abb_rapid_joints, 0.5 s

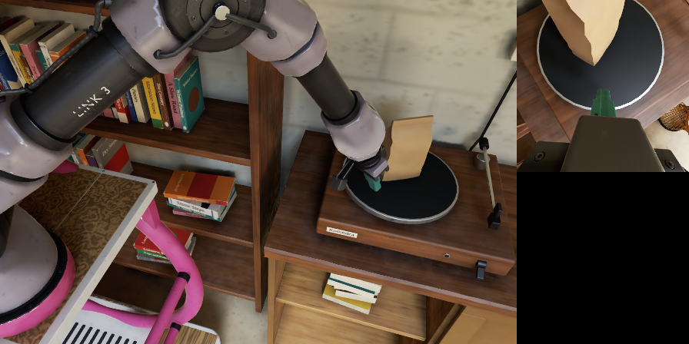R joints -33 50 8 95 6 11 -27, 771 373 45, 27 36 -89, 79 -61 0, 0. Camera 706 -307 708, -21 68 -70, 96 29 -1
MoveAbsJ [-32.9,50.1,7.6,94.8,6.1,10.9,-27.3], vmax, fine, tool0;
g_MoveTo 0.0;

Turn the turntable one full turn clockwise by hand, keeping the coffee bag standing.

MoveAbsJ [-18.5,61.9,19.9,72.3,-5.2,32.0,-55.9], vmax, fine, tool0;
g_MoveTo 0.3;
